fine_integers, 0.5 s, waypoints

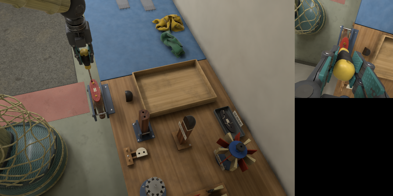R 618 89 312, 0 -1 -100, 97 25 0, 30. Base. Camera 821 -524 983, 5 53 -85, 100 -2 5
61830,8892,31236,19215,24721,-158,3048,0,0,0

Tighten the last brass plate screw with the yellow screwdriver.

62013,8834,31227,2165,31282,-141,0,-21,2,2
